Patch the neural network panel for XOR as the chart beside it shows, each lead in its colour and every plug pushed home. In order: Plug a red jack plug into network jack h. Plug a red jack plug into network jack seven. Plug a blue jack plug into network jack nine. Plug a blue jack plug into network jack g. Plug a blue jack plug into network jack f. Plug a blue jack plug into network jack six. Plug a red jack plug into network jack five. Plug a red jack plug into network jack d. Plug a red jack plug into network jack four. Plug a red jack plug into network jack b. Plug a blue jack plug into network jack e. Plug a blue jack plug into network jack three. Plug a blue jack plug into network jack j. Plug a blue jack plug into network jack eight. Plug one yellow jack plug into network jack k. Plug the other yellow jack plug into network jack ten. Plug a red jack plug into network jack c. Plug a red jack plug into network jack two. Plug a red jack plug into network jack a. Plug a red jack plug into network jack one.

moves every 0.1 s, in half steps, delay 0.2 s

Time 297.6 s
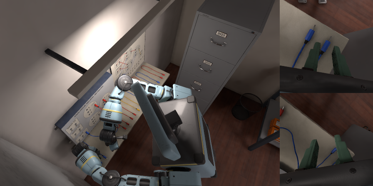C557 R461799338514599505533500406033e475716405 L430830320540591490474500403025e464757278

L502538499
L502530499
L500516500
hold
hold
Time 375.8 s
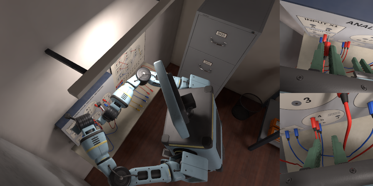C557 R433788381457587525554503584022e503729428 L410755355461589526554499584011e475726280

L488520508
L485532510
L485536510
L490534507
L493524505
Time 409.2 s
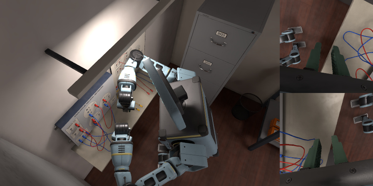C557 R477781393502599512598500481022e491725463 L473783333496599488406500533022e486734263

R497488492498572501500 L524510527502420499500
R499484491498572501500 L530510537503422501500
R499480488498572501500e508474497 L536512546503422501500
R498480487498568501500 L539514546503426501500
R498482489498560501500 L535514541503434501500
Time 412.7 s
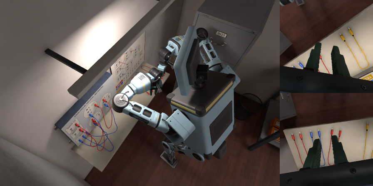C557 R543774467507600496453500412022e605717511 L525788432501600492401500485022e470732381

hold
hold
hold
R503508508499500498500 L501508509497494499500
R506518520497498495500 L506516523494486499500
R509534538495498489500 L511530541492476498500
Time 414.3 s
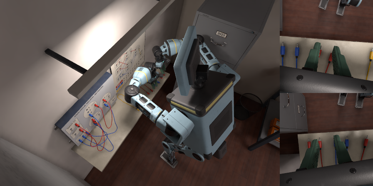C557 R552804500537591483460500408030e607739517 L533815467528593478439500421025e487752410

R516556559494496485500e468542488 L516548566498460487500
R511540541495496489500e475530488 L513536547500470490500
R507522524498498494500 L508520529501480494500
R501510512501498497500 L502510513
L501504504
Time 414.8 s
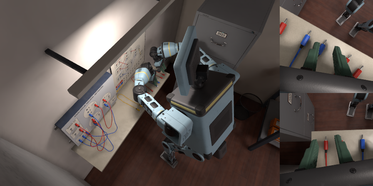C557 R557820517552582478463499407033e600749515 L538829486547587487475500403028e500764418

L500500500500500500500
hold
L500502500
L500512500
L502522499
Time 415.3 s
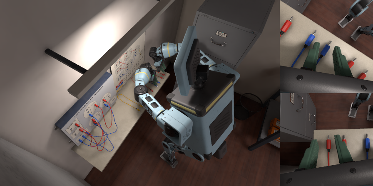C557 R557821518554582479464500407033e599750514 L538830488549587489478500402028e501765419

L499532498
L497536499500502500500
L497530499
L498516501
L497506502
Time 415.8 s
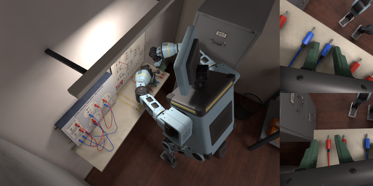C557 R557821518554582479464500407033e599750514 L538837487549587489478500403028e503769419

hold
hold
L498502501500500500472
hold
hold
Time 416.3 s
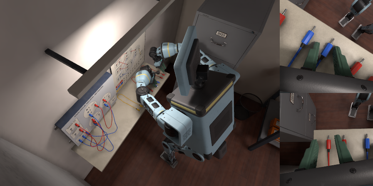C557 R557821518554582479464500407033e599750514 L538838488549587489477500403028e504770420

hold
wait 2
L504494499
L507484495
R498502494 L505470489500502500500
R493504483 L499462481500506500500
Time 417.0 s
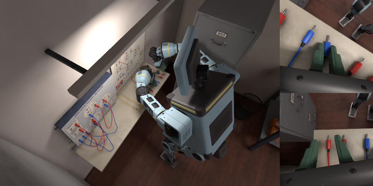C557 R557822518554582479464500407033e599750514 L538838488549587489477500403011e504770420

R482510466501498502500 L485466464500514500500
R474514452502496503500 L470472445500520500500
R468518442502496506500 L458478435499526498500
R467518438502496506500 L455482431499528498500
R467520438 L456486433500528500500
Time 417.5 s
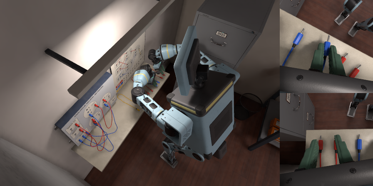C557 R554823512553583480465500406033e597751513 L535830480547587485469500405011e495765414

R472518444502498503500 L460488438498524501500
R479514459501498504500 L470490453497518499500
R486508473 L480492470499512498500
R494504487 L491498487500506500500
L498500497
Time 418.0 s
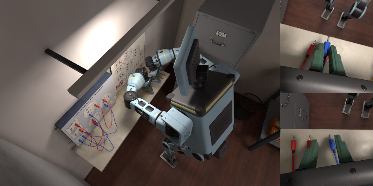C557 R546828497550585483468500405033e591754509 L525826463543587474448500414011e483762404

hold
hold
R499508503501496502496
R499520503502494503489
R499532503501492504500
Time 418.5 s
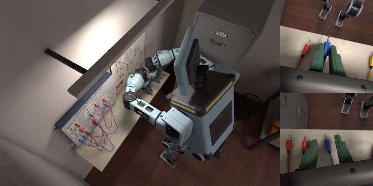C557 R545829495550585483468500405033e590754509 L524826462542587473446500416011e482762403

R499540506501492504500
R498538504
R497530502501498502500
R494518502
R494508502
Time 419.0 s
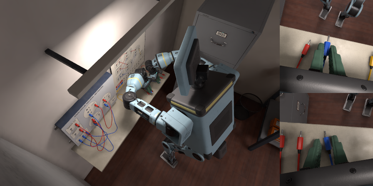C557 R545837496548587486473500404022e590758508 L524826462542587473446500416011e483762403

hold
R500502500
R500502500500500500478
hold
hold
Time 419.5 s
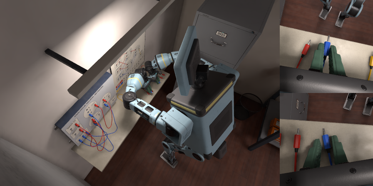C557 R544839496547587487474500404022e589760507 L524826462542587473446500416011e483762403

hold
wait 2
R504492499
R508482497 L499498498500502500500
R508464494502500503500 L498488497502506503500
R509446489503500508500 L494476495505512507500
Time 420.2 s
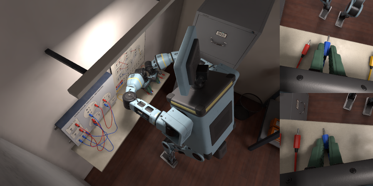C557 R544839496548587487474500404011e589759507 L524826462542587473446500416011e483762403

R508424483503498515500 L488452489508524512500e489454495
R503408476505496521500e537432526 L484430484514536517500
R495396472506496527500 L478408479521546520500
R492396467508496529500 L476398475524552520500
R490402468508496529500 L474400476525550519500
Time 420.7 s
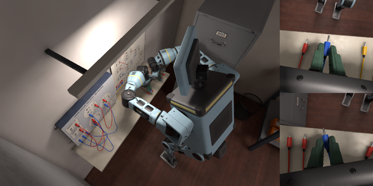C557 R546822493538592491475500403013e597747513 L521816459529592473432500427011e480753402

R492416474505496525500 L479416480522542514500
R493438483502496518500 L484440484516530509500
R496462491502498511500 L492462491509520506500
R498484494 L495484496504510502500
hold
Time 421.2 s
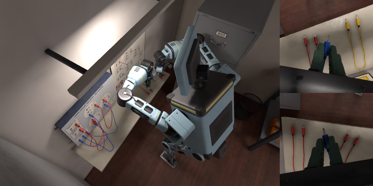C557 R544799485515599497479500402011e606733516 L516793454507599486409500459011e475736393

hold
hold
hold
B500501503
B498506514
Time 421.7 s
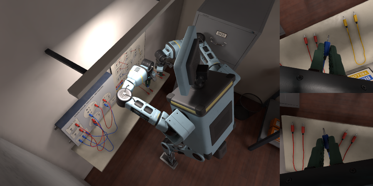C557 R544797485513599497479500402011e607732516 L515791453505599488407500463011e475735392

B496514530
B493521547
B492526559
B491529565
B490529565
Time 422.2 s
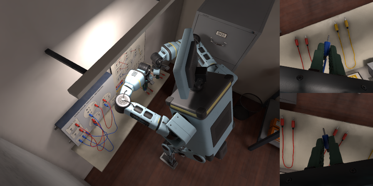C557 R533797475513599498487500401011e594732512 L507791441506599488410500456011e472735377

L501498502 B491526559
B493521548
B496514532
R502502506498500501500 B498506515
hold
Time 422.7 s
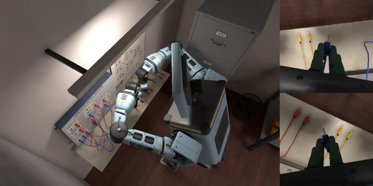C557 R508796443514599502509501400011e559732492 L490790404509599490422501437011e470735335

R501500504
hold
hold
hold
hold
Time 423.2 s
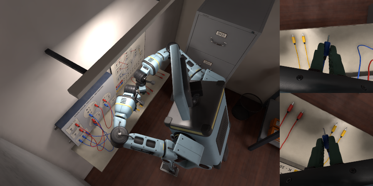C557 R506797440513599501512500401011e556732490 L490790401509599490424500435011e471735330

hold
hold
R496496498500492500500 L493494493500508500500
R492490496500484500500 L484486484500518500500
R484480491500470500500 L472476470500534500500
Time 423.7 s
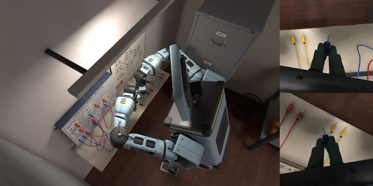C557 R506797440513599502512500401011e556732490 L489790400509599490424500435011e471735330

R478472486500456500500 L460466459500548500500
R471466483500442500500 L448458449500562500500
R469464483501434502500 L443452442498572501500
R470464484501432502500 L445454445498576501500e501474448
R475468485502430499500 L453460452498576501500e507462454
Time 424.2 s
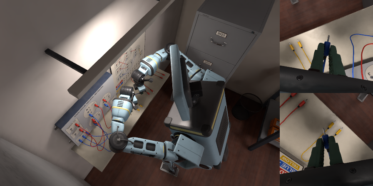C557 R501791437512599505544500410011e552730486 L481783392505599488406501466011e470733322

R479474488500430500500 L464468462500576500500e506472459
R484484491500430500500 L474478469500576500500e503492466
R487484492501430502500e497492492 L478480479500578500500e501500473
R490492490504432502500e498492494 L481488484498576501500e500506478
R484490484506434513500 L479496483495574503500e501502477
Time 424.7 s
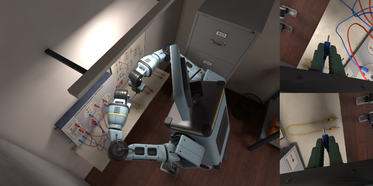C557 R495783433506599511589500455011e548727480 L469773380495599488407500536011e471727309

R477498474509438520500 L473510482493572505500
R467496462511444534500 L466516482494570509500
R458500453511448544500 L461526483492568513500
R455502448505452550500 L459534482494568516500
R454504447500454553500 L457536483495566518500
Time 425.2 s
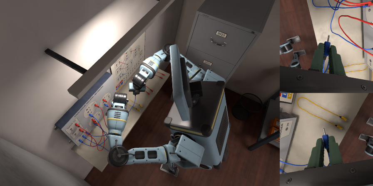C557 R489781427483597516598515513011e547726479 L463774375484598491450500587011e472729303

R451504449492456556500 L455536485498564518500
R449504455486460553500 L453536491500562517500
R445506472477464552500 L444534507501560519500
R438508491470468552500 L438532523502556518500
R434508514465474548500 L433528541504550517500
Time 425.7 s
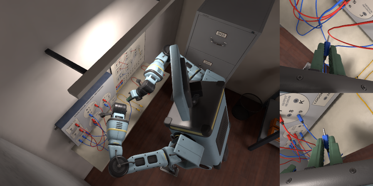C557 R477782413436576497566558548011e549732483 L451783371467594503509500600011e473736292

R433508526465478544500 L431526552506542515500
R444510528468484534500 L439520549506530513500
R458510527471492525500 L452514540506520508500
R471506522480498516500 L469508526505512507500
R485504513490500510500e511542498 L484504516
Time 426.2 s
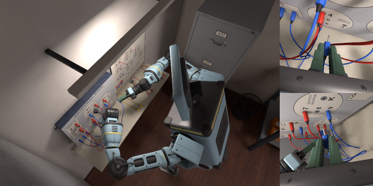C557 R461784415416539462525589537011e558756493 L434791381459588522549501587011e472742293

R493502507e506524498
Re504512499 L498500501
hold
hold
hold
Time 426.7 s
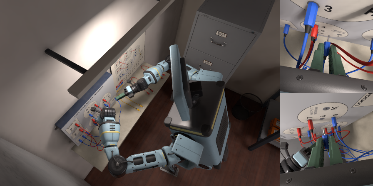C557 R457785418414529458517594528011e561766493 L429792385458587527554500584011e471743295

L502498496
R500500500 L502496489
L505494479500496500500
L508492470502494499500
L511492466502494499500
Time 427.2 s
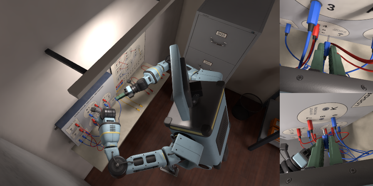C557 R456785418414529458518594528011e561766493 L429792383458587526553500585011e472743294

L510492464500492500500
L506494474
L504496485
L502498492500498500500
hold
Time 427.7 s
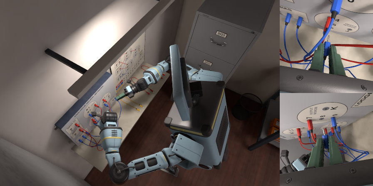C557 R457785418414529458518594528011e561766493 L432790375456587524549500587011e474743287

L500500500
hold
hold
hold
hold
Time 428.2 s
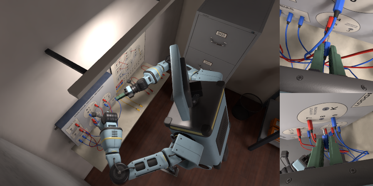C557 R457785418414529458518594528011e561766493 L432789375456587524548500588011e474743286

hold
hold
hold
hold
hold
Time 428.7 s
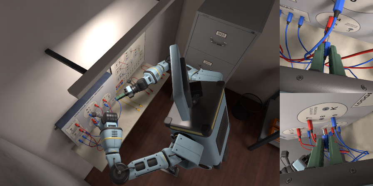C557 R457785418414529458518594528011e561766493 L432789375456587524548500588011e474743286

L498504504
L494510509500502500500
L491520518
L488526525500504500500
L494530533
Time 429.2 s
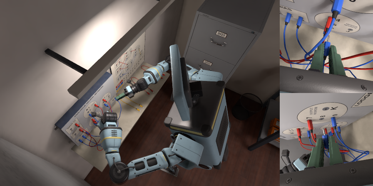C557 R457785418414529458518594528011e561766493 L431791376456587524548500587011e474743287

L497530538500504500500
L503530539
L506526537500502500500
L511524534500502500500e495504528
L510520529501502502500
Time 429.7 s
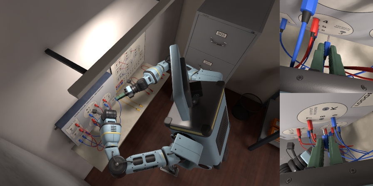C557 R456785418414529458518594528011e561766493 L430799385457587525551500586011e471746295

L507514522501502502500
L506512513500502500500
L503504508
hold
hold
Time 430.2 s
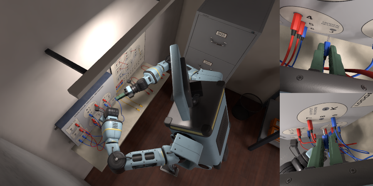C557 R456785418414529458518594528011e561766493 L432803391457586527552500585011e470748301

hold
L496506505497502495500
L493514512494504492500
L493516515494502492500
L492514510
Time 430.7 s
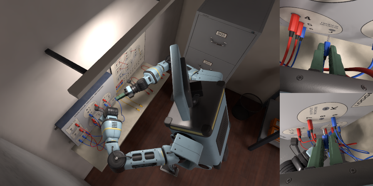C557 R457785418414529458518594528011e561766493 L432804392460588526553500585011e470748302

L490508507499500498500
L490502507
L491500508
L492500506
hold
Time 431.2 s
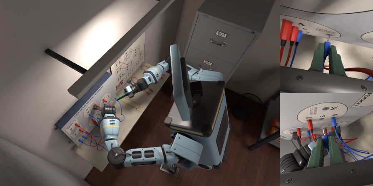C557 R457785418414529458518594528011e561766493 L429806395462589525554500584011e470749307

L496500501
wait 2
L491500504
L484500509
L479500512
L477500513500500500500
